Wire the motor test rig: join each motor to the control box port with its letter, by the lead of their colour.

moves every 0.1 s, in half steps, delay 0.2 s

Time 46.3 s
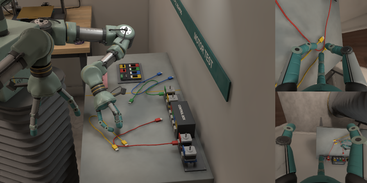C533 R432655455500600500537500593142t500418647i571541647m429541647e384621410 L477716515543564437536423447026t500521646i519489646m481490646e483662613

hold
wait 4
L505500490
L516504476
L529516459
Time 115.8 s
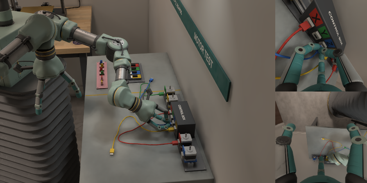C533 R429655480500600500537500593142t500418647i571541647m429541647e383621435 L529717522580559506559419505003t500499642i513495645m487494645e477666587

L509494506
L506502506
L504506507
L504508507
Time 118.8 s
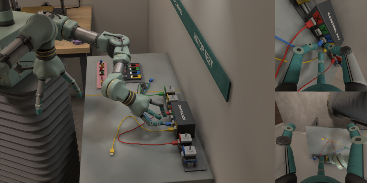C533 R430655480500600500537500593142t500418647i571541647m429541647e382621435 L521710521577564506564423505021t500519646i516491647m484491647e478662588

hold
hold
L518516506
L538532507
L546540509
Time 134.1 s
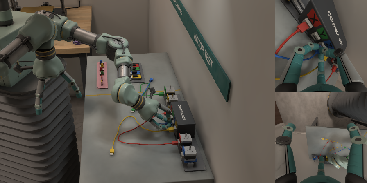C533 R429655480500600500537500593142t500418647i571541647m429541647e383621435 L530716522576564505564423505004t500501642i514494646m488493646e477665587

hold
hold
L509498506
L508496505
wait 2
L508502505
L508506505
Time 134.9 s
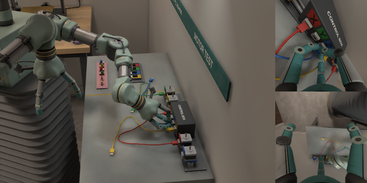C533 R430655480500600500537500593142t500418647i571541647m429541647e383621435 L530716522576565505564424504004t500501642i514494646m488493646e477665587

hold
hold
L509500506
L509496506
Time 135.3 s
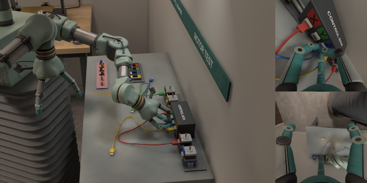C533 R429655480500600500537500593142t500418647i571541647m429541647e383621435 L530716522577564505564423505004t500501642i514494646m488493646e477665587

hold
hold
L509500506
L508504505
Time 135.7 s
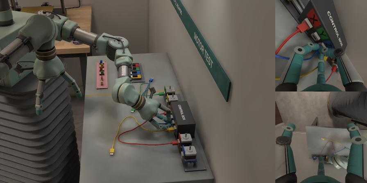C533 R430655480500600500537500593142t500418647i571541647m429541647e383621435 L530716522576564505564424504004t500501642i514494646m488493646e477665588

L508506505
hold
L510502505
L510500505
hold
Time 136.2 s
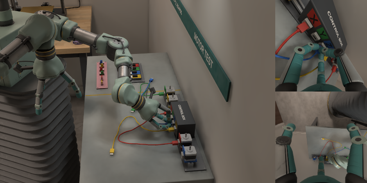C533 R429655480500600500537500593142t500418647i571541647m429541647e383621435 L530716522577564505564423505004t500501642i514494646m488493646e477665587

hold
L509498506
L508496505
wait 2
L508500505
L508504505
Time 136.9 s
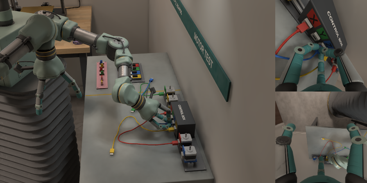C533 R430655480500600500537500593142t500418647i571541647m429541647e383621435 L530716522576565505564424504004t500501642i514494646m488493646e477665588

L508506505
hold
L509500506m520510488
L509496506
hold
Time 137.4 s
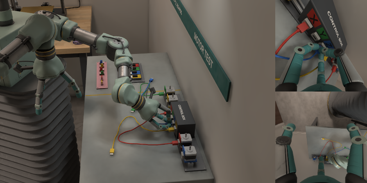C533 R429655480500600500537500593142t500418647i571541647m429541647e383621435 L530716522577564505564423505004t500501642i514494646m488493646e477665587

hold
L508500505
L508504505
L508506505
hold
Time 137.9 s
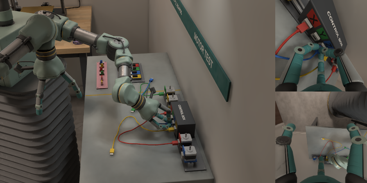C533 R430655480500600500537500593142t500418647i571541647m429541647e383621435 L530716522576565505564424505004t500500642i514494646m488493646e477665588

L509504506
L509500506
hold
hold
hold
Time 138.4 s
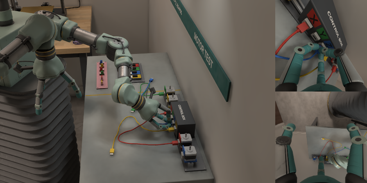C533 R430655480500600500537500593142t500418647i571541647m429541647e383621435 L530716522577564505564423505004t500501642i514494646m488493646e477665587

L508498505
L508496505
hold
hold
L508500505
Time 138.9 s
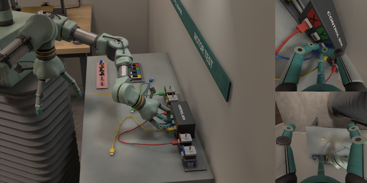C533 R430655480500600500537500593142t500418647i571541647m429541647e383621435 L530716522576564505564424505004t500500642i514494646m488493646e477665588

L508504505
L508506505
hold
L509500506
L509496506
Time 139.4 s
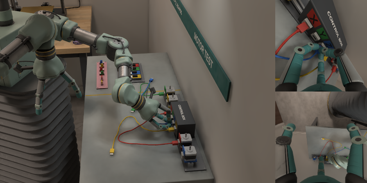C533 R429655480500600500537500593142t500418647i571541647m429541647e383621435 L530716522576564505564423505004t500501642i514494646m488493646e477665587

hold
hold
L508500505
L508504505
L508506505
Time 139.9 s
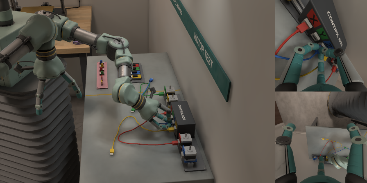C533 R430655480500600500537500593142t500418647i571541647m429541647e383621435 L530716522576565505564424504004t500500642i514494646m488493646e477665588

hold
L509502506
hold
L510500505
hold
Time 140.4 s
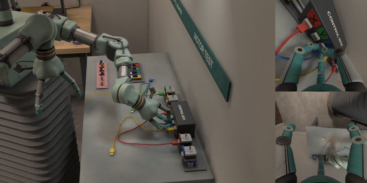C533 R430655480500600500537500593142t500418647i571541647m429541647e383621435 L530716522577564505564423505004t500501642i514494646m488493646e477665587

hold
hold
L509498504
L508496502
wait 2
L509500504
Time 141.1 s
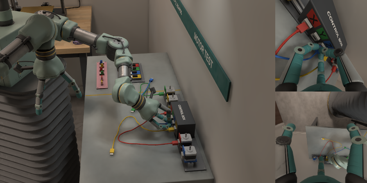C533 R430655480500600500537500593142t500418647i571541647m429541647e383621435 L530716522576564505564424505004t500500642i514494646m488493646e477665587

L509506504
Lt501495497i477508487m519511489
Lt501495497
L509500504t501494497
L509496504t501494497
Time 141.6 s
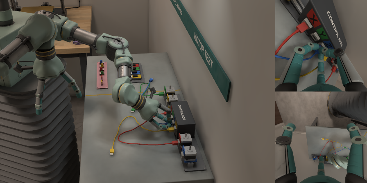C533 R429655480500600500537500593142t500418647i571541647m429541647e383621435 L530716522576564505564423505004t500500642i514494646m488493646e477665587

hold
hold
L509502504
L509506504
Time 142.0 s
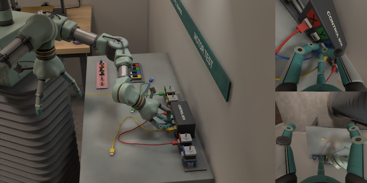C533 R430655480500600500537500593142t500418647i571541647m429541647e383621435 L530716522576565505564424504004t500500642i514493646m488492646e477665587

hold
hold
L509504504
L509502504
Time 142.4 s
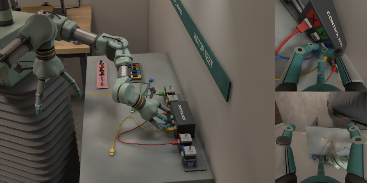C533 R429655480500600500537500593142t500418647i571541647m429541647e383621435 L530716522576564505564423504004t500500642i514494646m488492646e477665587

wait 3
L509498504
L509496504
hold
hold
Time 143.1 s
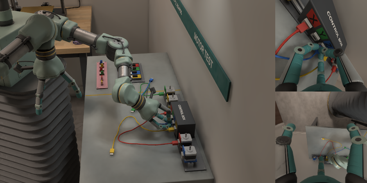C533 R430655480500600500537500593142t500418647i571541647m429541647e383621435 L530716522576564505564424504004t500500642i514493646m488492646e477665587

L509502504
L509506504
Lt501495497i477508487m518512488
hold
L509502504
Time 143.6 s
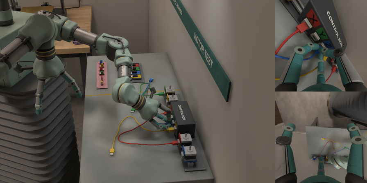C533 R429655480500600500537500593142t500418647i571541647m429541647e383621435 L530716522576564505564423504004t500500642i514494646m488492646e477665587

L509496504
hold
hold
L509502504
